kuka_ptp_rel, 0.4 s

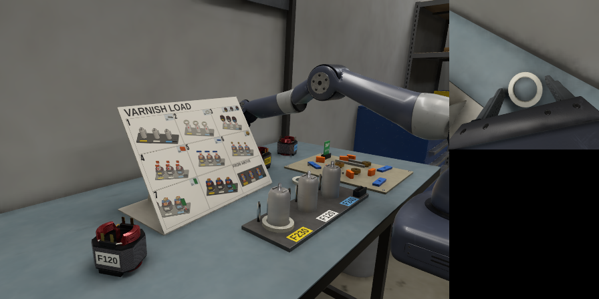R joints 4 80 24 30 58 116, 814 50 9, 36 41 -84, 75 -67 0, 88. Torso joints 528. Base. Camera 4 785 331, 69 -68 -25, -70 -72 0

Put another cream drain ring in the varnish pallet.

PTP_REL {A1 0.00, A2 -0.02, A3 0.08, A4 -0.03, A5 0.03, A6 0.01}
GRIP(54.5)
